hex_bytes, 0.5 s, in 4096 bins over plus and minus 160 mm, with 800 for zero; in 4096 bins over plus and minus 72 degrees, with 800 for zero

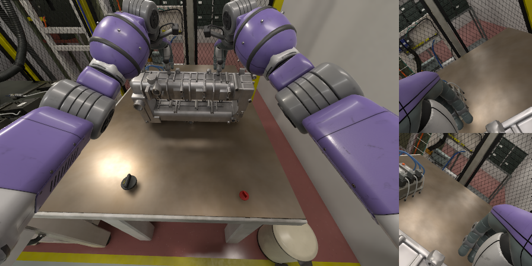R 76 209 596, -4 99 14, -5 -14 99, 31, tips 15 21 125, 21 67 125, 4 68 125, -13 67 121. L -125 208 600, 6 99 13, 1 13 -99, 31, tips 14 -21 125, 21 -67 126, 4 -67 126, -12 -67 121. Base. Head 3 45. Camera 1395, 0 70 71, 100 0 0

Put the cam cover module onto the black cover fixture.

80989A8087AA7F07F8C577FB8158048008008008008008008008008007F47648188607FF803C6C81C7CC7F18008008008008008008008008007FC7FF800800800
